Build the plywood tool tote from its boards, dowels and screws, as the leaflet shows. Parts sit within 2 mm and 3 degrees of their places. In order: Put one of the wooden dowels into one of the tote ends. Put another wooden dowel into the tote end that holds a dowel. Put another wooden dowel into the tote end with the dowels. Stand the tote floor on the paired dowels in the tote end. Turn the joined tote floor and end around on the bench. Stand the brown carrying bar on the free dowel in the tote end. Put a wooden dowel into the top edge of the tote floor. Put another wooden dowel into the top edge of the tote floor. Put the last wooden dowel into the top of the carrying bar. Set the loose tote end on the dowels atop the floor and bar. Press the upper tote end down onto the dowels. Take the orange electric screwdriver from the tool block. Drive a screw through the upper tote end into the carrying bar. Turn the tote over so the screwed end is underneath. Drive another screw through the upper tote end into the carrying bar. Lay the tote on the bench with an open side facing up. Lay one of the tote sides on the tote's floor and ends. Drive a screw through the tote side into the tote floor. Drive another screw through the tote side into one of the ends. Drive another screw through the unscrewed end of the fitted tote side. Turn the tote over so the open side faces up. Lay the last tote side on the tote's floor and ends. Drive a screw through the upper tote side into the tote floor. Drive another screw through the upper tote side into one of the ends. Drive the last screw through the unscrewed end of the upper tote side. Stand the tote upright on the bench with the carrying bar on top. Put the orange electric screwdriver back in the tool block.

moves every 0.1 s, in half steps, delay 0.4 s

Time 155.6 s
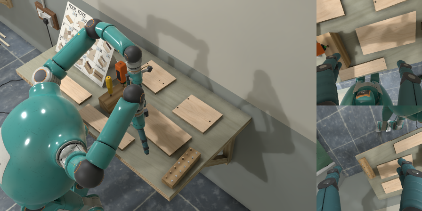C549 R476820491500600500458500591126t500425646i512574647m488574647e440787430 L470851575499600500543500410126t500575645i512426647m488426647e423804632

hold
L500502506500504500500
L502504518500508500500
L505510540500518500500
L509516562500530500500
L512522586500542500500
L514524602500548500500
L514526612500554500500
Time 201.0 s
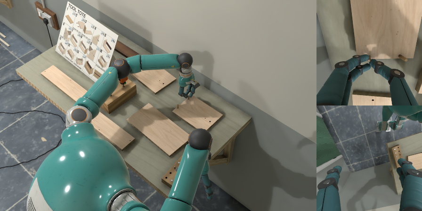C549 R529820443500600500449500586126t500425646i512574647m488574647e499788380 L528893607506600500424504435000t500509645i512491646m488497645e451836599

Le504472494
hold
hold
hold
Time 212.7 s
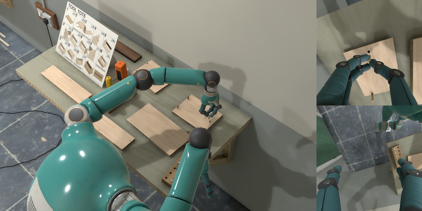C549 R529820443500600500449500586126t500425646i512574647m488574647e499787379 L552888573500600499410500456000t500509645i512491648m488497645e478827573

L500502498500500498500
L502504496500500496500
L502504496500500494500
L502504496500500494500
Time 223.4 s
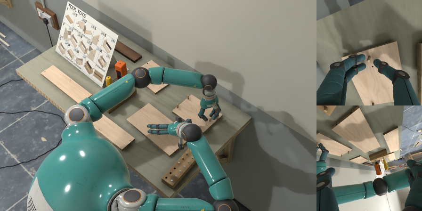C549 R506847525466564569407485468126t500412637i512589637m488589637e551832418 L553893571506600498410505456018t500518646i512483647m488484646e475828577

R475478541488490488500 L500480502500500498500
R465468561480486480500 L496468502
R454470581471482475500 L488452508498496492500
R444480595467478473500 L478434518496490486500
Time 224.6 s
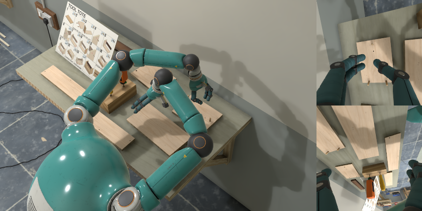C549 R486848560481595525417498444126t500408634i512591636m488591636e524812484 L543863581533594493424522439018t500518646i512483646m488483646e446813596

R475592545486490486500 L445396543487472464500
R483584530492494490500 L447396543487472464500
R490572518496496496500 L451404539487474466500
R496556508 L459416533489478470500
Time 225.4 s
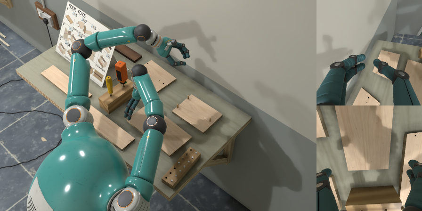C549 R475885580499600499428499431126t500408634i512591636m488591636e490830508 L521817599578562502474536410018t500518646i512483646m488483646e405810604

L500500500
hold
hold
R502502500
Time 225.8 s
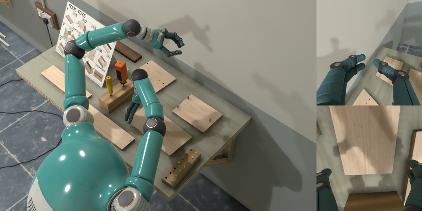C549 R475889580500600500428499431126t500408634i512591636m488591636e491831508 L518810602584555505483535408018t500518646i512483646m488483646e402810604

R502508500
R504516500500502498500
R504522500
R504530500
R506534500
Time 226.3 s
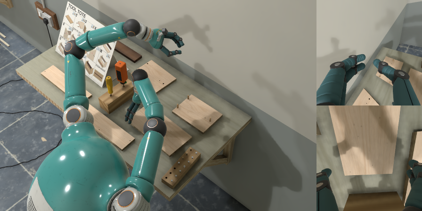C549 R475890580500600500428499431126t500408634i512591636m488591636e491832508 L518810602583555505483535408018t500518646i512483646m488483646e402810604

R504532500
R502526502502502500500
R500520502
R500512500500500500500
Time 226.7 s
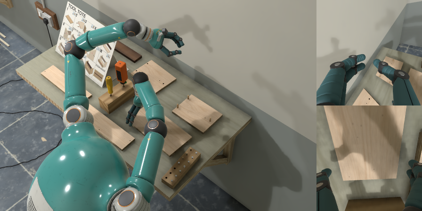C549 R476896580501600500427500432126t500408634i512591636m488591636e492835508 L518810602583555505483535408018t500518646i512483646m488483646e402810604

hold
hold
hold
Lt500503501i500497501m500497501
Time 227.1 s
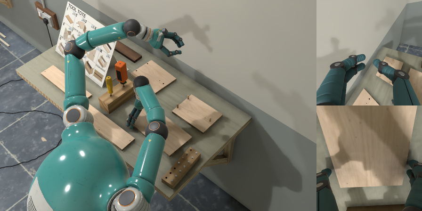C549 R476900580500600500427501432126t500408634i512591636m488591636e492837508 L518810602583555505483535408018t500518646i512483646m488483646e402810604

Lt500516504i500483504m500483504
Lt500536504i500466504m500466504
Lt500545501i500452500m500452500
Lt500538496i500462497m500462497
Lt500524495i500474495m500474495
Lt500513496
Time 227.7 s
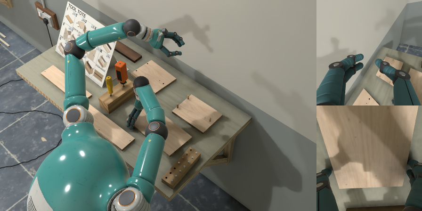C549 R476900580500600500427500432126t500408634i512591636m488591636e492837508 L518810602583555505482535408050t500534650i512468651m488467651e402810604

hold
Lt500502499
Rt500509506i500491506m500491506 Lt500492500i500508500m500508500
Rt500512509i500487509m500487509 Lt500488500i500512500m500512500
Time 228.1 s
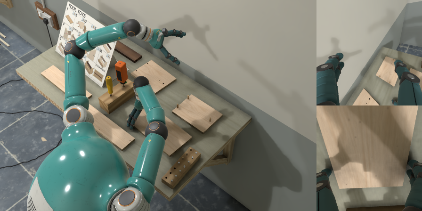C549 R476900580500600500427500432126t500408634i512591636m488591636e492837508 L518810602583555505483535408126t500573646i512428647m488428647e402810604

Rt500512508i500487508m500487508 Lt500489500i500511500m500511500
Rt500512507i500487507m500487507 Lt500491499i500510499m500510499
Rt500505502i500495502m500495502 Lt500493499i500511499m500511499
Rt500514505i500490504m500490504 Lt500495500i500511500m500511500
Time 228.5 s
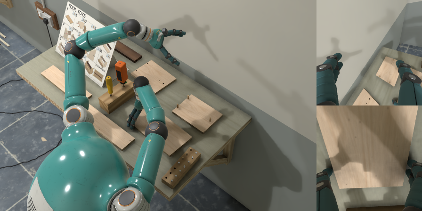C549 R476900580500600500427500432126t500414639i512586640m488586640e492837508 L518810602583555505483535408116t500568646i512434647m488434647e402810604

Rt500523508i500483506m500482506 Lt500494500i500512500m500512500
Rt500525509i500480507m500480507 Lt500493500i500513500m500513500
Ri500480507m500480507 Lt500492500i500512500m500512500
Lt500492500i500512500m500512500
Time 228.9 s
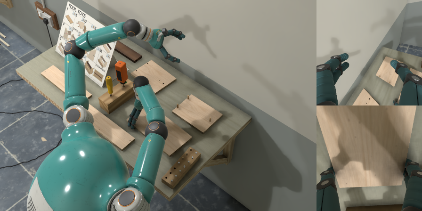C549 R476900580500600500427500432126t500416640i512583641m488583641e492837508 L518810602583555505483535408093t500558646i512447646m488447646e402810604

Lt500491500i500505500m500505500
Lt500491500i500505500m500505500
Lt500491500
Lt500498500i500501500m500501500
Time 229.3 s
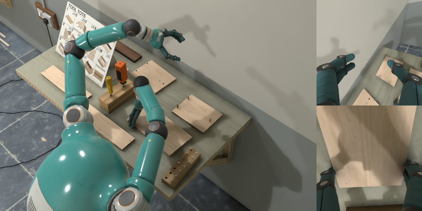C549 R476900580500600500427500432126t500417641i512582642m488581642e492837508 L518810602583555505483535408070t500549646i512462647m488462647e402810604

Lt500497500i500504500m500504500
Lt500497500i500501500m500501500
Lt500495500
Lt500499500i500501500m500501500
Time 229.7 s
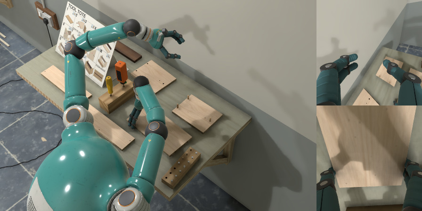C549 R476900580500600500427500432126t500417641i512581642m488581642e492837508 L518810602583555505483535408057t500540646i512466647m488466647e402810604

Lt500496499i500503499m500503499
Lt500498500i500499500m500499500
Lt500498500i500499500m500499500
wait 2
R502504500
R502500500502500502500 L500500498498498500500
R504490500504500504500 L500498494496496502500
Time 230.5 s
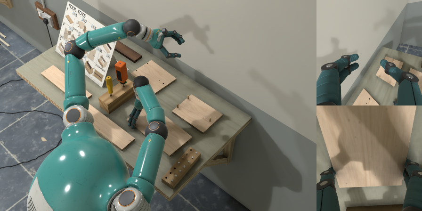C549 R476900580500600500427500432126t500417641i512581642m488581642e492837508 L518810602583555505483535408050t500534646i512468646m488467646e402810604

R506472496510500510500 L500498482494490508500
R508450492516500516500 L499496470490484514500e522476492
R514428488522500522500 L497494456486478518500
R518414482527500527500 L497492444483472524500
R522408478529500529500 L497492438479466528500
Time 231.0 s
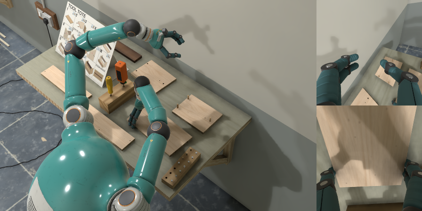C549 R477897580497600504427501432126t500417641i512581642m488581642e498835506 L517810601582557507485532406050t500534646i512467646m488467646e403810604

R525412473531500529500 L499492432479464528500
R531414469531500529500 L500492426479464528500e579460470
R535418463531498531500 L504494422477464530500e583460462
R539424459531498531500 L508496418477466530500
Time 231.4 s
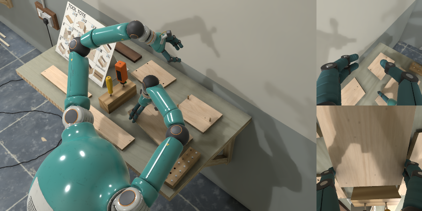C549 R480881577480595523426501432126t500417641i512581642m488581642e518830495 L516808590569571514500519402050t500534646i512467646m488467646e413802600

R543430455531500529500 L508496416479466530500
R547434451529500529500 L510496412479466530500
R551438447531498531500 L512498408479464530500
R555444445531498531500 L516498406479466528500
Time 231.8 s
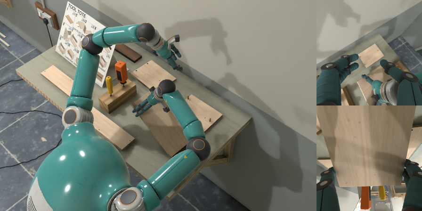C549 R486863570460581544426501432126t500417641i512581642m488581642e536832477 L516807573547587516524505403050t500534646i512467646m488467646e429792592

R557450443531500529500 L518500406479466528500e566472421
R559458441531500529500 L516504410481468526500e558478423
R561466437531498531500 L514510420485474524500e553492435
R563472435531498531500 L513520438488480518500
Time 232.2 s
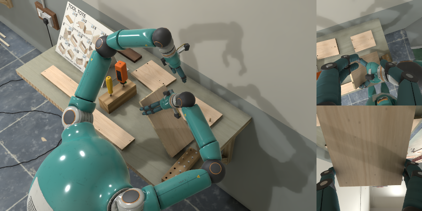C549 R496849559445558560427500432126t500417641i512581642m488581642e547841457 L518807554523597511548499412050t500534646i512467646m488467646e446785577

R565480435531500529500t500526509i500483507m500483507 L509530456490484514500
R559486441529500527500 L503534474494490508500
R551490447524500523500 L502532488
R539494457520500520500 L500526496498500500500
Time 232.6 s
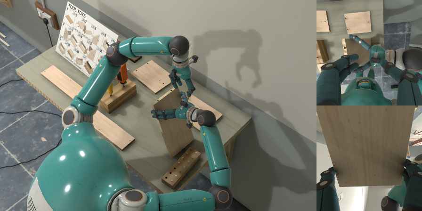C549 R509841546435529570427500432126t500417641i512581642m488581642e550857438 L521809536504600502565499424050t500534646i512467646m488467646e457783563

R525496471512500512500 L500518500
R514498486506498506500 L500510500
L500504502500500500500
hold
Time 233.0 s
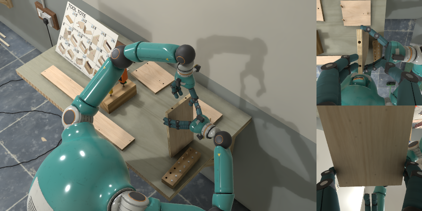C549 R520838534433504574426500432126t500418641i512582642m488582642e547871427 L521816532500600499568500427050t500534646i512467646m488467646e459785564

hold
hold
hold
hold
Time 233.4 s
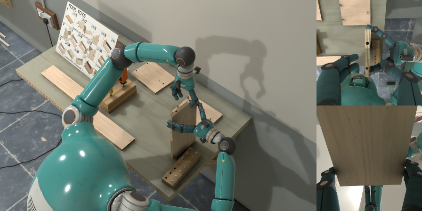C549 R521838532432500573427500432126t500418641i512582642m488582642e546874426 L521817532500600499568499427050t500534646i512467646m488467646e459786565

hold
L498502500t500495500i500505500m500505500
L498506500
R500498500 L496514500500498500500t500495500i500505500m500505500
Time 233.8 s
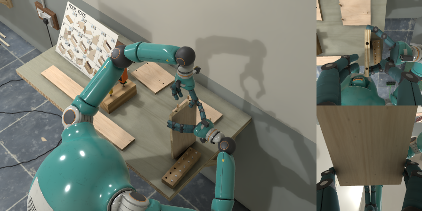C549 R521838532432501573427500432126t500418641i512582642m488582642e546873426 L521817532500600499568499427050t500534646i512467646m488467646e459786565

L496522502t500498500i500501500m500501500
L496532502500498500500t500490498i500507499m500507499
L496540502500498500500t500497500i500503500m500503500
L496548500t500489497i500508498m500508498
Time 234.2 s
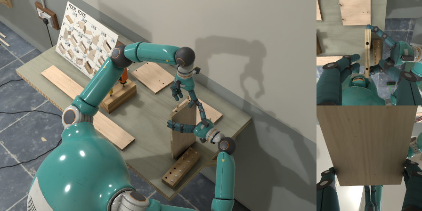C549 R521838532432501573427500432126t500418641i512582642m488582642e546873426 L521819533500600499568499427041t500530646i512472646m488472646e459786566

L498552500t500502501i500499501m500499501
L500552500e496512516
L500552500i500497501m500497501
L500552498
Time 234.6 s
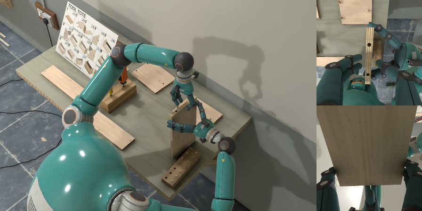C549 R521838532432501573427500432126t500418641i512582642m488582642e546873426 L520827533500600499569499428029t500523645i512477646m488477646e458789570

L502554500t500501500
L500546500
L500538500
L500526500
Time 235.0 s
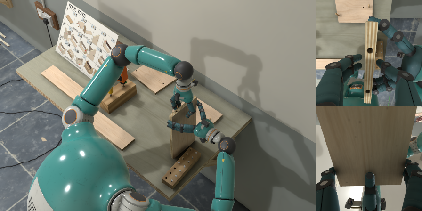C549 R521838532432501573427500432126t500418641i512582642m488582642e546873426 L520839533500600499569500428033t500526646i512475647m488475647e458792574

L500516500
hold
L500502500
hold
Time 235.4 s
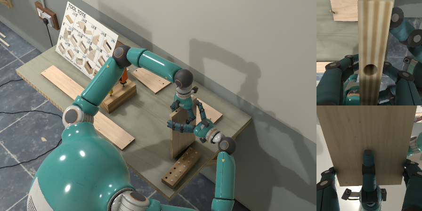C549 R521838532432501573427500432126t500418641i512582642m488582642e546873426 L520847533500600499569499428034t500526646i512475647m488475647e459796576

hold
Lt500495500i500505500m500505500
hold
Lt500495500i500505500m500505500
Lt500495500i500505500m500505500
Lt500495500i500505500m500505500
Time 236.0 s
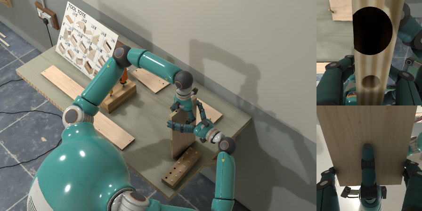C549 R521838532432501573427500432126t500418641i512582642m488582642e546873426 L520848533500600499569499428034t500526646i512475647m488475647e459796576

Lt500495500i500505500m500505500
Lt500495500i500505500m500505500
Lt500495500i500505500m500505500
Lt500499500i500505500m500505500
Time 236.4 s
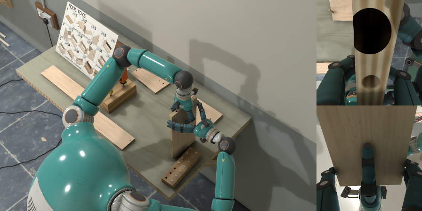C549 R521838532432501573427500432126t500418641i512582642m488582642e546874426 L520848533500600499569499428021t500519646i512481647m488481647e459796576

Lt500492497i500506498m500505498
Rt500524508i500481507m500481507 Lt500479489i500516493m500515493
Lt500467479i500524487m500524487
Lt500465477i500527485m500527485
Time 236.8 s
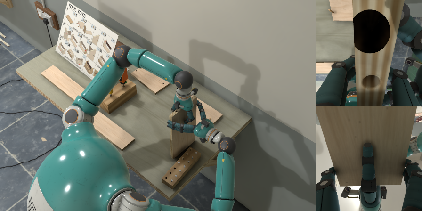C549 R521838532432501573427500432126t500418641i512582642m488582642e546874426 L520848533500600499569499428012t500515646i512486647m488486647e459796576

Li500527485
hold
hold
Rt500512505i500491504m500491504
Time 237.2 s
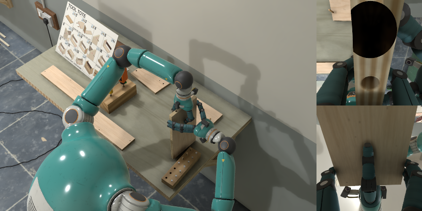C549 R521838532432501573427500432126t500418641i512582642m488582642e546873426 L520848533500600499569500428008t500513645i512488646m488488646e459796576

Rt500500501i500500501m500500501
Rt500499499i500502499m500502499
Rt500498498i500502498m500502498
Rt500497497i500503497m500503497
Rt500492494i500507494m500507494
Rt500491494i500508494m500509494
hold
Rm500503498
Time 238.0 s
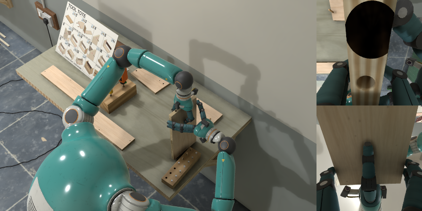C549 R521838532432500573427500432126t500415640i512584641m488584641e547873426 L520848533500600499569500428008t500513645i512488646m488488646e459796576

Rt500499499m500501499
hold
hold
R502500498
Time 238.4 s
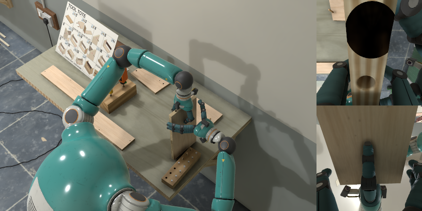C549 R522838532432501573427500432126t500406633i512592635m488592635e547873426 L520848533500600499569499428008t500513645i512488646m488488646e459796576

R506500492
R516500484
R525500473
R529500467
R531502465
R527500469
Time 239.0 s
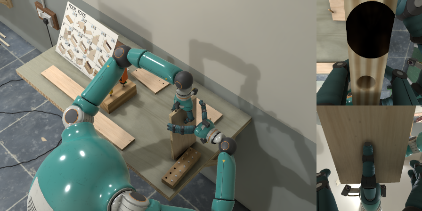C549 R523838531432501573427500432126t500406633i512592634m488593634e546873425 L520848533500600499569499428008t500513645i512488646m488488646e459796576

R520500480
R510500490
hold
hold
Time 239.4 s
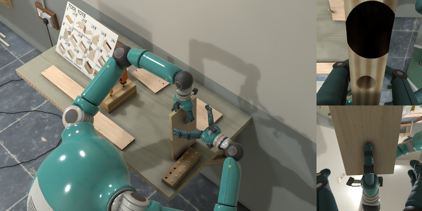C549 R530838524432501573427500432126t500406633i512592634m488593634e546873420 L520848533500600499569499428008t500513645i512488646m488488646e459796576

hold
R500502504504498496500t500509507i500491507m500492506 L500492500
R502506510508496490500t500512509i500488509m500488508 L500488500
R506514520514490480500t500513509i500487509m500488508 L498478500
R507520528519484470500t500514507i500486507m500487508 L498472504
